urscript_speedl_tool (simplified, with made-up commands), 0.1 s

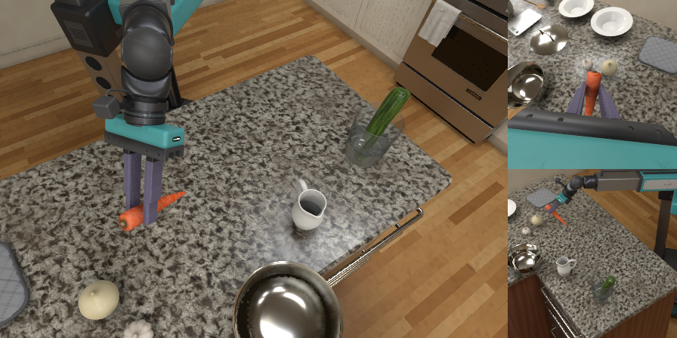R -192 494 223, -14 77 -62, -89 18 42, 29. Camera 683, 2 84 54, 100 -2 0

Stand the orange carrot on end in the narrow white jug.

speedl(in_tool([-0.061, -0.202, -0.110, 0.35, 0.50, -0.32]), a=5)
rq_move(212)
